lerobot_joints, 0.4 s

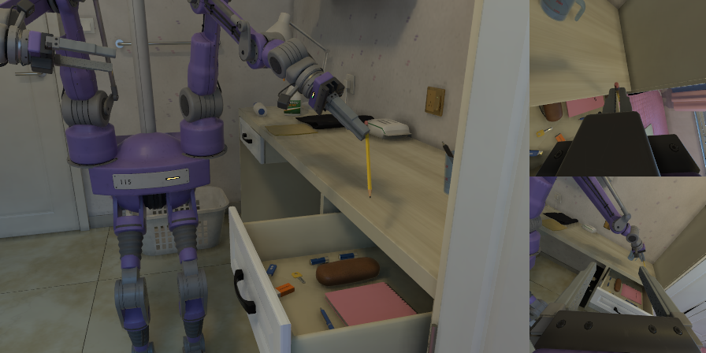R joints 13 12 99 77 108 56, 423 -51 504, -13 97 -19, 91 20 36, 80. L joints 18 14 109 -21 30 94, 594 432 363, 69 44 -57, 66 -7 74, 6. Torso joints 274. Camera 1371 41 554, -92 23 -32, 24 97 -1
{"right_j1.pos": 12.6, "right_j2.pos": 12.2, "right_j3.pos": 98.8, "right_j4.pos": 77.2, "right_j5.pos": 108.2, "right_j6.pos": 55.9, "right_grip.pos": 100, "left_j1.pos": 18.2, "left_j2.pos": 13.5, "left_j3.pos": 108.5, "left_j4.pos": -21.3, "left_j5.pos": 29.9, "left_j6.pos": 94.5, "left_grip.pos": 8, "t1.pos": 274.1}

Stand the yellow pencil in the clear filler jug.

{"right_j1.pos": 12.6, "right_j2.pos": 12.2, "right_j3.pos": 98.8, "right_j4.pos": 77.2, "right_j5.pos": 108.2, "right_j6.pos": 55.9, "right_grip.pos": 100, "left_j1.pos": 23.2, "left_j2.pos": 11.3, "left_j3.pos": 102.8, "left_j4.pos": -32.2, "left_j5.pos": 31.6, "left_j6.pos": 70.4, "left_grip.pos": 1, "t1.pos": 274.1}
